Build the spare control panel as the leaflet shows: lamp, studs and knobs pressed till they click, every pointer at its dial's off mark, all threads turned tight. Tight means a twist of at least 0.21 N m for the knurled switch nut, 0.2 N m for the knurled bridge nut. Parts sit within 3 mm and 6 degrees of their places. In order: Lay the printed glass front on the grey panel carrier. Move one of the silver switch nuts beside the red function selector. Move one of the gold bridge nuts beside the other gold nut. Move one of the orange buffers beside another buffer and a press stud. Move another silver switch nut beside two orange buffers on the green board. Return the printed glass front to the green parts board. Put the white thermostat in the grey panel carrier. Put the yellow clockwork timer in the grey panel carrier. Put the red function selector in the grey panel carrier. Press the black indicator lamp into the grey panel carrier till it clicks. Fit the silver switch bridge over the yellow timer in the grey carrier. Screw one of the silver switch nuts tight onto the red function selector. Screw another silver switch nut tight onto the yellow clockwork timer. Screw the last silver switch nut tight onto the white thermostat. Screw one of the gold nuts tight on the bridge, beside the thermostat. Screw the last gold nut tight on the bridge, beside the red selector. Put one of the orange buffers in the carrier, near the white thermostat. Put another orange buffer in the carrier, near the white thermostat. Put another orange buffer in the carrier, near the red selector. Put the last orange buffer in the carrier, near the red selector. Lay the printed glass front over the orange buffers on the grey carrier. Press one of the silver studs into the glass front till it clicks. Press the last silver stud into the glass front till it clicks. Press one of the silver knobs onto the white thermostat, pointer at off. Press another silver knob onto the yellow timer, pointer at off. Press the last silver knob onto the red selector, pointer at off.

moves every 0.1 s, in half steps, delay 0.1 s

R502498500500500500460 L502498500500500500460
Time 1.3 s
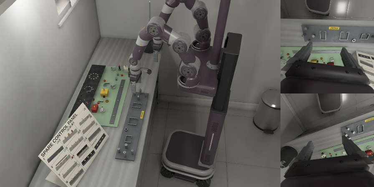C544 R522803657499600500467500406094e558686657 L484817592500600500467500406094e516697583

R490488510500500502460 L494484506500500502460
R472474526502500504460 L484460518502500504460
R451458543502500508460 L471436531502500508460
R437448557504500510464 L461418539504500510460
R429442563504500510500 L457408543504500512478
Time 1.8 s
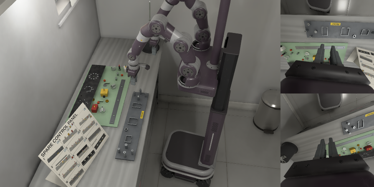C544 R512796665495600501467499406000e559685660 L478806598495600501467500406012e521692583

R427440565506500510500 L455404545504500512500
R427438565506500512500 L455406545504500510500
R427438563506500512500 L457408543504500510500
R437448555504500510500 L463420537504500510500
R453460543504500508500 L470438529504500508500
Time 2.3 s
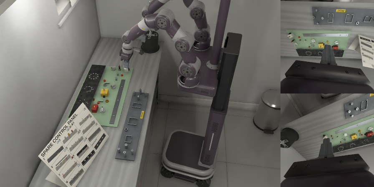C544 R493781681486599504467500406000e557685665 L466782609486599505468500405000e528686583

R472474526 L482462516
R488488510 L494482506
hold
hold
hold
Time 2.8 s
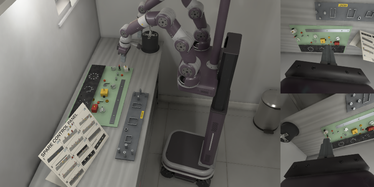C544 R489777684484599506467500406000e556685666 L464777611484599506467500405000e528686583

hold
hold
R504498498 L504498498
hold
R504496498
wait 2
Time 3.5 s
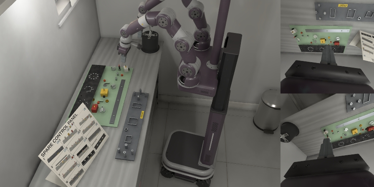C544 R490777684484599506467500406000e557685666 L464777611484599506467500405000e529685583

B501500501
B509499508
B523497519
L496502502 B537496530
B546495538
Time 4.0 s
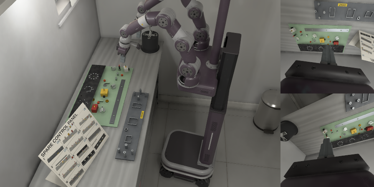C544 R483776682483598505471500404000e546685668 L460776608483598506471500404000e522685584

B549495542
R496502500500500500500 B547495540
L506496497500500502500 B539495533
B526497522
hold
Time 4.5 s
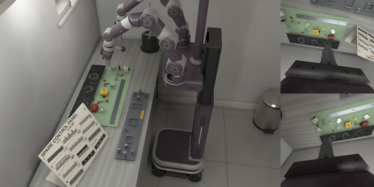C544 R450778677484599503483500401000e520685670 L437778601483599503484500401000e507685584

hold
hold
hold
hold
hold
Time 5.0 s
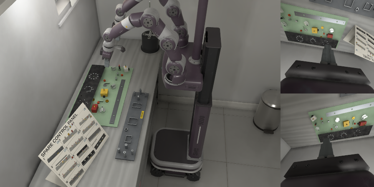C544 R451777676483598503484500401000e519685670 L438777600482598503484500401000e506685584

hold
hold
hold
hold
hold
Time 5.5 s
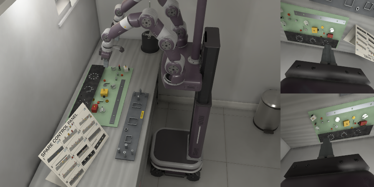C544 R450777676483598503484500401000e519685670 L438777600483598503484500401000e506685584

R500504500 L500504500
R500514500e498516500 L500516500e498516500
R502530500e500532500 L502530498e500534500
R504544499e498546500 L504544499e498546500
R504552499e496548501 L504552501e496548501
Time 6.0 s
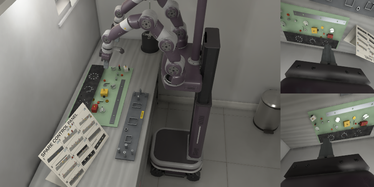C544 R450782676483599503484500401000e519691670 L437782600483598503484500401000e506691584

R502548500e496548501 L502550500e496546501
R500544500e498546500 L502544500e498544500
R502540500e500544500 L502540498e500544500
R504540499e500544500 L502540498e500544500
R504542499e498544500 L502542500e498544500
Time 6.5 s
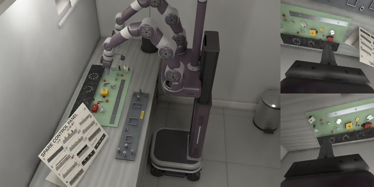C544 R450795676483599503484500401000e518703670 L437795600483598503484500401000e505703584

R502540500e498544500 L502540500e498544500
R500538500e500544500 L502536500e500544500
R500528500e504540501 L502528500e504540499
R502514498e504524501 L502514500e502524498
hold
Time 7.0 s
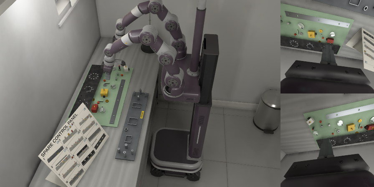C544 R449804676483598503484500401000e519713670 L437805600483598503484500401000e506713584

hold
hold
R502500500
L502500498
hold
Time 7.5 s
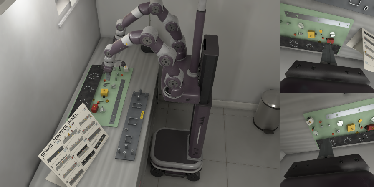C544 R450805676483599503484500401000e519712670 L437805600483598503484500401000e506712584

hold
hold
hold
R483520520501500504500 L476520486499500504500
R459542540501500508500 L448542471499500508500
R438564559500500510500 L423562459498500512500
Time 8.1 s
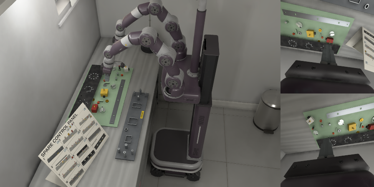C544 R446808680481598503484500401000e515715672 L433809597480598502484499401000e501715583

R428574569502500514500 L408572453498500514500
R427578573503500517500 L405576448499502516500
R429576574503500517500 L407576447499502518500
R429574574503500517500 L407574447497500518500
R427576575503500517500 L405574446497500518500
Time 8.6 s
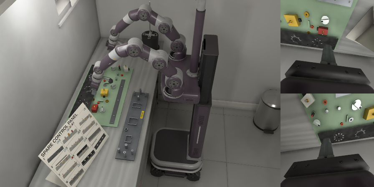C544 R427828698470595504484499401000e499732683 L408829584469595501484496401000e482732579

R425578575503500517500 L403576448499500518500
R425578575503502517500 L405576446499500518500
R427576575505502517500 L405574446497500518500
R432572572505500517500 L409570449497502518500
R444562558504500515500 L429562460497502516500
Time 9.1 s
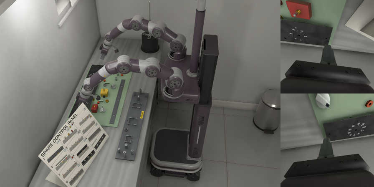C544 R407849718458591507484500401000e487759694 L383849571457590500484493402000e468759572

R463548539502500511500 L452548472498500512500
R483526520501500508500 L476526484
hold
R502498500
hold
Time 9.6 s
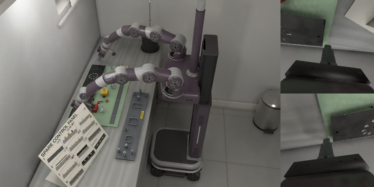C544 R402855723454588507484500401000e485770697 L377855567453588500484491402000e465769570

hold
hold
hold
hold
R502496500 L502496498
hold
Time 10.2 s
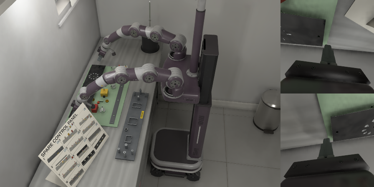C544 R402855723454588507484500401000e485770697 L377855567453588500484491402000e465770570

hold
L502498500
hold
R502496498
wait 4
R504516511 L508524499502500502500
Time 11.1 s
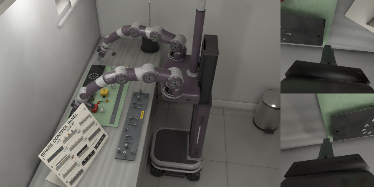C544 R401855723454588507484500401000e485770697 L377855567453588500484491402000e465770570

R505534521 L512550498
R505540519 L511556498
R503534509 L504542501
R502530498 L507528509504500501500
R503526494 L507518519508500499500
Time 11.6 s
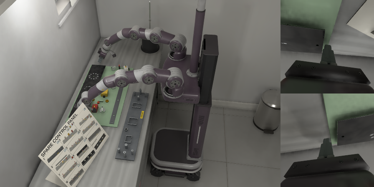C544 R402864726454588507484500401000e485780699 L378866567452588500484492402000e464777570

R503514496 L508508528512500498500
L509506532512500498500
L507502521508500499500
L505500509
hold
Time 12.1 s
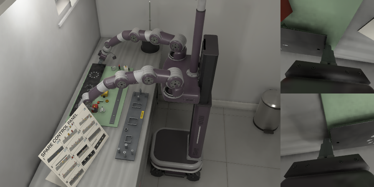C544 R401867726454588507484500401000e485782698 L379868573453588507485500401000e464778571

hold
R503498496 L503498505
R501498492 L505498509
R502498488 L504498513
R502498486 L504498513
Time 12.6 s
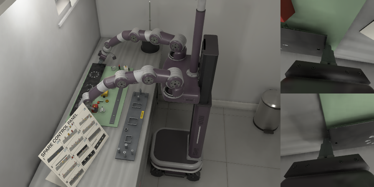C544 R401867725453588508484500401000e485781698 L379868573453588507485500401000e464778572

R501498484 L504498515
hold
hold
R500472486498498500500 L504472513
R500446486 L504446513
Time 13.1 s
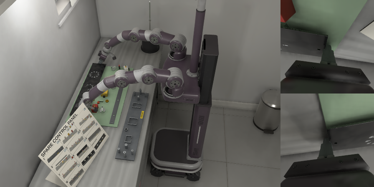C544 R402866725454588509483501401000e485780698 L379868574453588506485499401000e464777572

R500420486 L504418513
R503414484 L506412511
R500422486 L504420511
R500442486 L504442511
R500468486 L502468512
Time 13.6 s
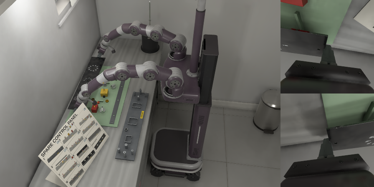C544 R402848725454588509484502401000e486765697 L379850574453588506485499401000e467762572

L502484512
hold
R500494486
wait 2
B495501500
B485502500
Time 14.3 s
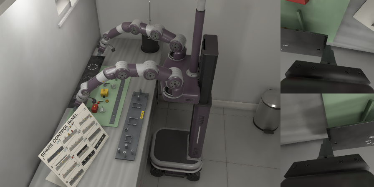C544 R402847725454588509484502401000e487764697 L379849574453588506485499401000e467762572

B473503500
B462504500
B452506500
B444507500
B438508500
